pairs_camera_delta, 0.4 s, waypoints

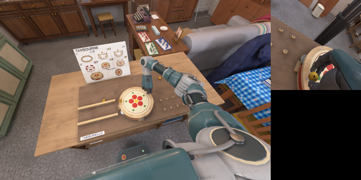R 100 2 781, 0 54 84, 8 84 -54, 17, tips 15 30 124, 24 62 125, 6 62 125, -10 43 56, -22 42 51. Base. Camera 763, 0 -54 -84

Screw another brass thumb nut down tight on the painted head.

position x=-1 y=+2 z=+6 grip=-15 thumb thumb_x=+1 thumb_y=+10 thumb_z=-2 index index_x=-2 index_y=-7 index_z=-2 middle middle_x=+0 middle_y=-4 middle_z=-1 ring ring_x=+0 ring_y=+0 ring_z=+0 little little_x=+0 little_y=+0 little_z=+0 | base forward=+0 left=+0 turn_left=+0.0
